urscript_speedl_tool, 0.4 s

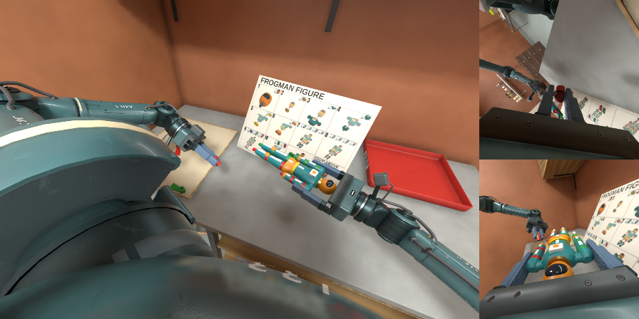R 179 370 323, -76 -5 65, 65 -1 76, 102. L -76 389 400, 75 49 -45, 13 55 82, 21. Base. Head 47 44. Camera 526, 0 69 72, 100 0 0

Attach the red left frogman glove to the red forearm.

speedl(in_tool([0.000, 0.000, 0.000, 0.00, 0.00, 0.00]), a=5) # right
rq_move(43) # right
speedl(in_tool([-0.132, -0.067, 0.146, 0.36, -0.66, -1.29]), a=5) # left
rq_move(253) # left
set_base([0.000, 0.000, 0.000])
set_head([0.00, 0.00])
